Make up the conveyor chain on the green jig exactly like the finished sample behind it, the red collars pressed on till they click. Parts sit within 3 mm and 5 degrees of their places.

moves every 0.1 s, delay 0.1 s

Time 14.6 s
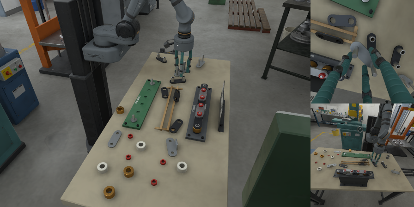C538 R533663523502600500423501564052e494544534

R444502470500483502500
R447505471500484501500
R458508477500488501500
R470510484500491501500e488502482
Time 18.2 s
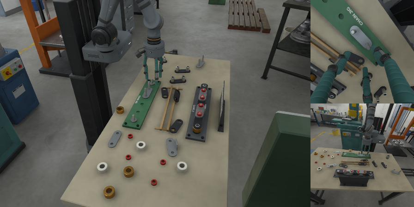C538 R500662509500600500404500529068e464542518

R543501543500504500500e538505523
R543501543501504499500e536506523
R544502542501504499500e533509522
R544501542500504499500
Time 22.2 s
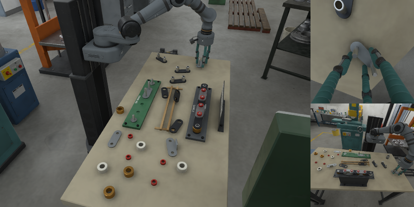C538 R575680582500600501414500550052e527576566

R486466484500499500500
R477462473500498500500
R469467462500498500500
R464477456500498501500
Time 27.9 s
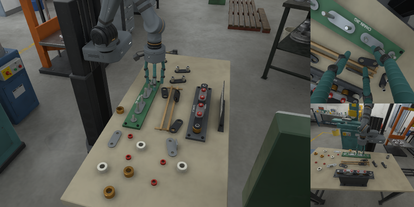C538 R501662497500600500416500554068e465544512

R536502556501527500500
R536501556501528499500
R536501556501528499500
R536501556501527499500
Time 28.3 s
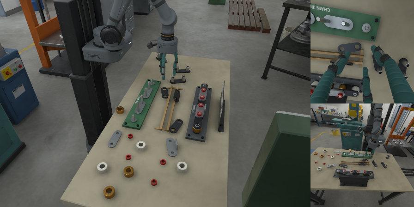C538 R519663524500600499449501586068e482544529

R536502555501526500500
R535505554501524500500
R535510553501521499500
R529514544500517499500
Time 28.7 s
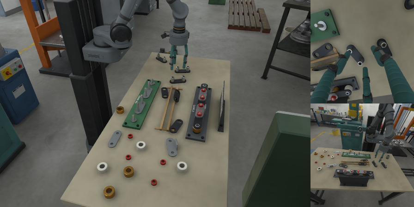C538 R532664546499600499480500598068e493547540

R520516530500511499500
R511513516501506499500
R504506505
hold
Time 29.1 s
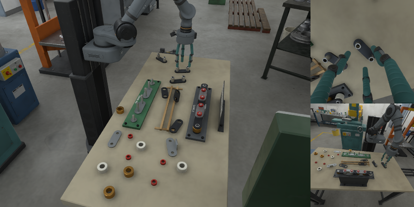C538 R542670561499600499499501600068e504553551

hold
hold
R500512499500498499500e503509498
R500523499500496500500e510514500
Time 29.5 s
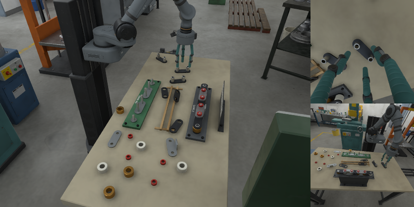C538 R542670561500600500499500600068e504553550

R500526498
R501523499
R500514500500499499500
R500504500
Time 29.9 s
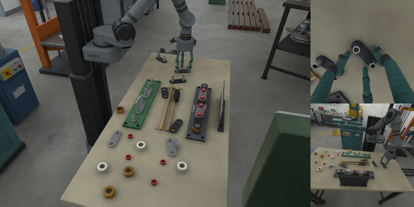C538 R542681560500600500495500600068e509559551

hold
hold
R500500500500500500476
R500500500
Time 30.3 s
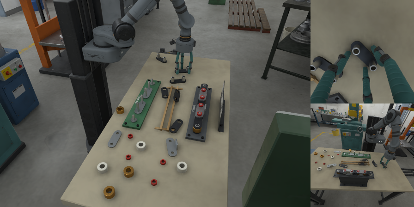C538 R542682560501600500494500600068e509559551

hold
hold
hold
hold
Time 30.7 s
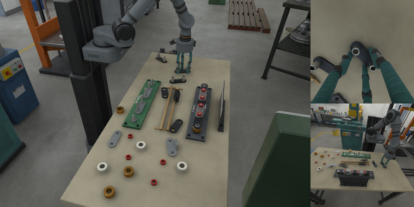C538 R542682560501600500494500600053e509559551

hold
hold
R500498500
R498488498
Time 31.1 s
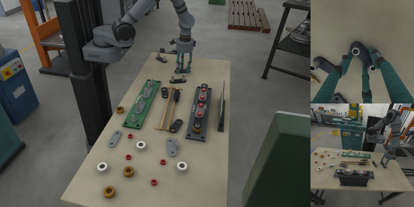C538 R542682560501600500494500600052e509559551

R494476495500499500500
R485468486500492500500
R475465477500484500500
R467471469500475501500
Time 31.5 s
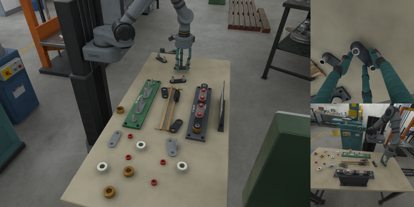C538 R539673557501600500489500599052e502553548

R462479464500469501500
R460487462500466501500
R459492461500464501500
R459496460500463501500
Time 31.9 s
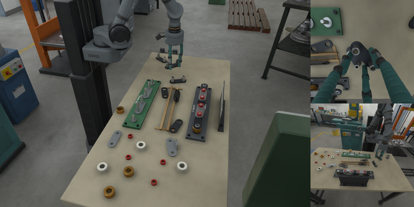C538 R523663542501600500448501585052e484544536

R458497461500464501500
R458498461499467501500e462497477
R460498462499471501500e462501478
R468499470500479501500e470502483
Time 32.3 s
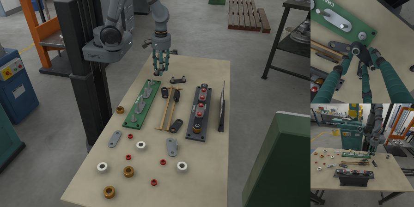C538 R503662523501600500409501541052e463542523

R478501480500488501500
R490501490499494501500
R498500497
R500499500500500500500
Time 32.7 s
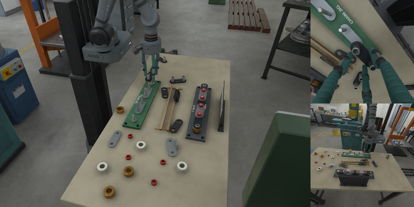C538 R495662515500600500403500525052e458542520

hold
hold
R501503500
R502507501
